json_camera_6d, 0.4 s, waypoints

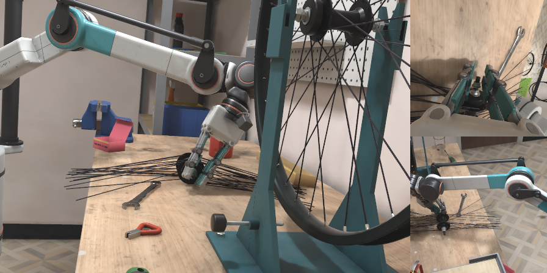R -20 85 978, -50 86 -13, -84 -51 -19, 23. Camera 275, 10 -98 -15
{"arm": {"position": [-0.020, 0.085, 0.978], "rotation": [0.230, -0.017, -0.973, -0.837, -0.514, -0.189], "gripper": 0.023}}

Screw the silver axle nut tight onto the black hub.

{"arm": {"position": [-0.025, 0.082, 0.977], "rotation": [0.134, -0.042, -0.990, -0.990, -0.056, -0.132], "gripper": 0.023}}
